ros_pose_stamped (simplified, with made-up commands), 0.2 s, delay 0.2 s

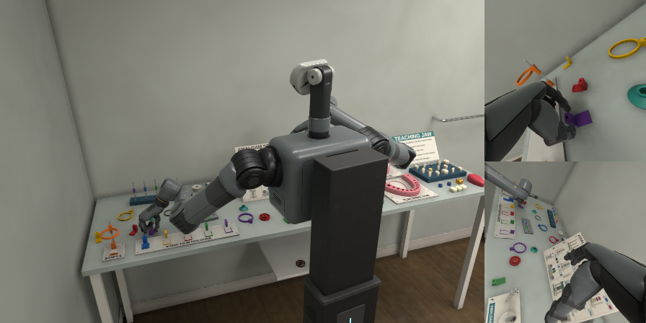R 481 -200 1169, 0 0 -100, 77 64 0, 96, tips 17 -13 122, 29 106 123, 6 107 125, -18 107 121. L 557 511 877, 0 2 -100, 4 -100 -2, 16, tips 17 -24 123, 26 -69 125, 6 -44 75, -13 -40 66. Base. Camera -822 576 1754, 86 -32 -40, -37 -93 -4
right_pose: {position: {x: 0.4809, y: -0.2004, z: 1.1693}, orientation: {x: -0.424, y: -0.905, z: -0.001, w: 0.003}}
right_gripper: {position: 0.0960}
right_thumb: {thumb_x: 0.0169, thumb_y: -0.0128, thumb_z: 0.1219}
right_index: {index_x: 0.0291, index_y: 0.1060, index_z: 0.1235}
right_middle: {middle_x: 0.0056, middle_y: 0.1071, middle_z: 0.1246}
right_ring: {ring_x: -0.0180, ring_y: 0.1069, ring_z: 0.1211}
left_pose: {position: {x: 0.5571, y: 0.5111, z: 0.8773}, orientation: {x: -1.000, y: -0.022, z: 0.000, w: 0.010}}
left_gripper: {position: 0.0161}
left_thumb: {thumb_x: 0.0169, thumb_y: -0.0237, thumb_z: 0.1234}
left_index: {index_x: 0.0255, index_y: -0.0689, index_z: 0.1249}
left_middle: {middle_x: 0.0056, middle_y: -0.0436, middle_z: 0.0748}
left_ring: {ring_x: -0.0131, ring_y: -0.0402, ring_z: 0.0663}
base: {forward: 0.0000, left: 0.0000, turn_left: 0.000}

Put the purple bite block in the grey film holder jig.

right_pose: {position: {x: 0.4808, y: -0.2005, z: 1.1693}, orientation: {x: -0.424, y: -0.905, z: 0.000, w: 0.002}}
right_thumb: {thumb_x: 0.0168, thumb_y: -0.0127, thumb_z: 0.1219}
right_index: {index_x: 0.0291, index_y: 0.1059, index_z: 0.1235}
right_middle: {middle_x: 0.0056, middle_y: 0.1070, middle_z: 0.1246}
right_ring: {ring_x: -0.0180, ring_y: 0.1068, ring_z: 0.1211}
left_pose: {position: {x: 0.5576, y: 0.5109, z: 0.8777}, orientation: {x: -1.000, y: -0.021, z: -0.001, w: 0.010}}
left_gripper: {position: 0.0095}
left_thumb: {thumb_x: 0.0170, thumb_y: -0.0277, thumb_z: 0.1234}
left_index: {index_x: 0.0255, index_y: -0.0639, index_z: 0.1249}
left_middle: {middle_x: 0.0056, middle_y: -0.0436, middle_z: 0.0749}
left_ring: {ring_x: -0.0132, ring_y: -0.0402, ring_z: 0.0664}
